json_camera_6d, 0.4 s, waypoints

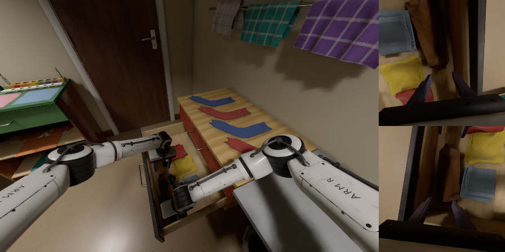R -67 385 577, -20 64 74, 91 -15 38, 65. L -159 242 737, -17 70 70, -91 15 -38, 65. Base. Head 0 42. Camera 1196, 0 -74 -67
{"right": {"position": [-0.067, 0.385, 0.577], "rotation": [-0.353, -0.750, 0.559, 0.914, -0.149, 0.377], "gripper": 0.065}, "left": {"position": [-0.159, 0.242, 0.737], "rotation": [0.369, 0.699, -0.612, -0.914, 0.152, -0.376], "gripper": 0.065}, "base": [0.000, 0.000, 0.000], "head": [0.001, 0.733]}

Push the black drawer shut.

{"right": {"position": [-0.064, 0.368, 0.556], "rotation": [-0.360, -0.739, 0.570, 0.917, -0.167, 0.362], "gripper": 0.070}, "left": {"position": [-0.160, 0.218, 0.723], "rotation": [0.370, 0.695, -0.617, -0.916, 0.164, -0.366], "gripper": 0.070}, "base": [0.000, 0.000, 0.000], "head": [0.004, 0.734]}
